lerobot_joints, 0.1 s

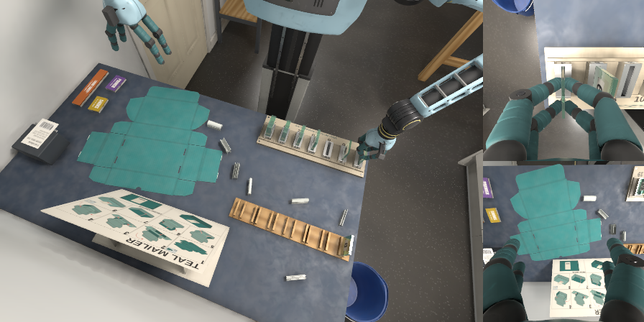R joints 92 93 -79 132 99 -100 -50, 333 -340 410, 0 0 -100, 0 100 0, 112, tips 19 -66 131, 19 66 131, -19 66 131, -19 -66 131. L joints 61 92 -124 123 -137 41 -37, 202 376 85, 0 0 -100, -1 -100 0, 0, tips 19 6 131, 19 -8 131, -19 -7 131, -19 7 130. Torso joints 881. Base. Camera 736 78 830, -41 -14 -90, -35 94 2
{"right_j1.pos": 91.7, "right_j2.pos": 92.6, "right_j3.pos": -78.7, "right_j4.pos": 132.0, "right_j5.pos": 98.8, "right_j6.pos": -99.7, "right_j7.pos": -49.9, "right_grip.pos": 100, "right_thumb_x.pos": 18.6, "right_thumb_y.pos": -65.9, "right_thumb_z.pos": 131.1, "right_index_x.pos": 18.6, "right_index_y.pos": 65.8, "right_index_z.pos": 131.2, "right_middle_x.pos": -18.6, "right_middle_y.pos": 65.7, "right_middle_z.pos": 131.2, "right_ring_x.pos": -18.6, "right_ring_y.pos": -65.7, "right_ring_z.pos": 131.2, "left_j1.pos": 60.9, "left_j2.pos": 92.0, "left_j3.pos": -124.1, "left_j4.pos": 123.4, "left_j5.pos": -136.9, "left_j6.pos": 41.1, "left_j7.pos": -37.0, "left_grip.pos": 0, "left_thumb_x.pos": 18.8, "left_thumb_y.pos": 6.2, "left_thumb_z.pos": 130.8, "left_index_x.pos": 18.6, "left_index_y.pos": -7.5, "left_index_z.pos": 130.6, "left_middle_x.pos": -18.6, "left_middle_y.pos": -6.7, "left_middle_z.pos": 131.0, "left_ring_x.pos": -18.6, "left_ring_y.pos": 7.0, "left_ring_z.pos": 130.4, "t1.pos": 881.3, "forward.pos": 0.0, "left.pos": 0.0, "turn_left.pos": 0.0}

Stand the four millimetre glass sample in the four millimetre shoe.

{"right_j1.pos": 91.7, "right_j2.pos": 92.6, "right_j3.pos": -78.7, "right_j4.pos": 132.0, "right_j5.pos": 98.8, "right_j6.pos": -99.8, "right_j7.pos": -49.8, "right_grip.pos": 100, "right_thumb_x.pos": 18.6, "right_thumb_y.pos": -65.8, "right_thumb_z.pos": 131.2, "right_index_x.pos": 18.6, "right_index_y.pos": 65.7, "right_index_z.pos": 131.2, "right_middle_x.pos": -18.6, "right_middle_y.pos": 65.7, "right_middle_z.pos": 131.2, "right_ring_x.pos": -18.6, "right_ring_y.pos": -65.7, "right_ring_z.pos": 131.2, "left_j1.pos": 60.8, "left_j2.pos": 91.7, "left_j3.pos": -124.3, "left_j4.pos": 123.1, "left_j5.pos": -137.1, "left_j6.pos": 40.8, "left_j7.pos": -36.8, "left_grip.pos": 0, "left_thumb_x.pos": 17.8, "left_thumb_y.pos": 6.2, "left_thumb_z.pos": 130.8, "left_index_x.pos": 18.6, "left_index_y.pos": -7.5, "left_index_z.pos": 131.6, "left_middle_x.pos": -18.6, "left_middle_y.pos": -7.7, "left_middle_z.pos": 131.0, "left_ring_x.pos": -18.6, "left_ring_y.pos": 6.0, "left_ring_z.pos": 130.4, "t1.pos": 881.1, "forward.pos": 0.0, "left.pos": 0.0, "turn_left.pos": 0.0}
